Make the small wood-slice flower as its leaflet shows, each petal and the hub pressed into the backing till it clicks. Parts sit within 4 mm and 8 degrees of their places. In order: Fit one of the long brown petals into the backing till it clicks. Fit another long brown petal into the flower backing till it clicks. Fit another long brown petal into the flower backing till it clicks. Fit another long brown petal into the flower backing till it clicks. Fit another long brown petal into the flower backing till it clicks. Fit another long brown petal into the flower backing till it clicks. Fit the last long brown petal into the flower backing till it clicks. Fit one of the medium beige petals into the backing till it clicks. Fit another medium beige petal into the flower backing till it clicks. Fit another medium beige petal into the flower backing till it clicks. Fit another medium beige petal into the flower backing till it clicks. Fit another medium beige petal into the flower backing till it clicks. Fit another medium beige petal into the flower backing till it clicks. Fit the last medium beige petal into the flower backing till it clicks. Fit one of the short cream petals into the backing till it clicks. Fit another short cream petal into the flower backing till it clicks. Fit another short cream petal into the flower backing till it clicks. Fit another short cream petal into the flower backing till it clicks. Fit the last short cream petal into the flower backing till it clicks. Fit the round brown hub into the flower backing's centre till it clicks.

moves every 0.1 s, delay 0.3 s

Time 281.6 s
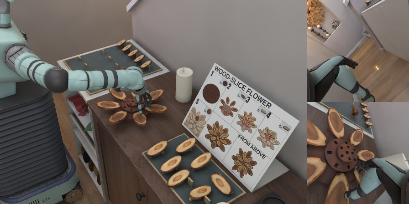C538 R488733540507596474537521591062t512502605i517576605m503576605e414669501 L288750724501600500415501448081t513510603i518411604m503410605e226707654

Ri502503500m501504500
R499509497i503503501
Ri503504501m501504501
Rm501504501
R499503498499500501500t500496500i504508500m501507500
R499493500i504509499m501508500
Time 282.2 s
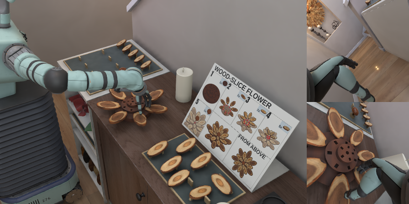C538 R488733540508597475537520591061t512502605i516575605m503576605e414669501 L288750724501600500415501448081t513510603i518411604m503410605e226707654

R499481501499500500500i504509499
R498471501i500501500m499501500
R497472501500500500500i498497500m499497500
R497479500
R499488499
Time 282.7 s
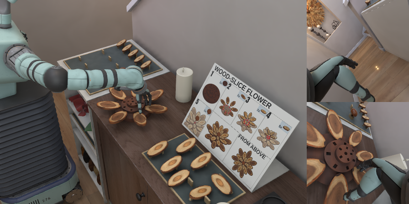C538 R488729540508597475537520591074t512498605i520585605m505584605e413664501 L289749723500600500415500448081t513510603i518411604m503410605e226707654

hold
hold
hold
R498498500
B500497500
